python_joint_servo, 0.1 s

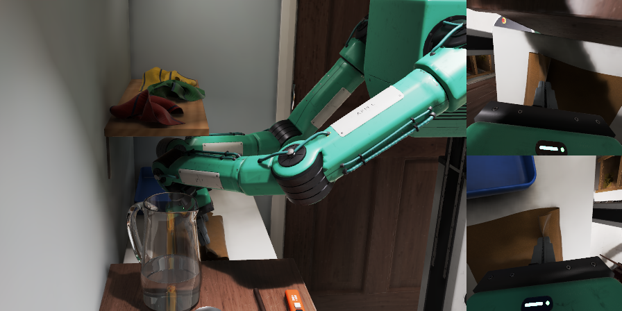R joints 36 6 -31 66 33 -116 -61, 577 -124 35, -39 0 -92, -92 0 39, 2. L joints 55 6 -73 56 71 -96 -42, 581 10 35, -38 0 -92, 92 1 -38, 2. Torso joints 726. Base. Camera 639 1175 618, -10 -95 -30, -99 10 2
right.servo_j([0.627, 0.098, -0.547, 1.156, 0.575, -2.019, -1.065])
right.gripper.move(0.002)
left.servo_j([0.963, 0.098, -1.274, 0.978, 1.236, -1.667, -0.734])
left.gripper.move(0.002)
torso.move(0.726)
base.move(0.000, 0.000, 0.000)

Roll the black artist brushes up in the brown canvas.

right.servo_j([0.651, 0.098, -0.566, 1.114, 0.607, -2.020, -1.063])
right.gripper.move(0.003)
left.servo_j([0.969, 0.078, -1.270, 0.929, 1.250, -1.681, -0.760])
left.gripper.move(0.003)
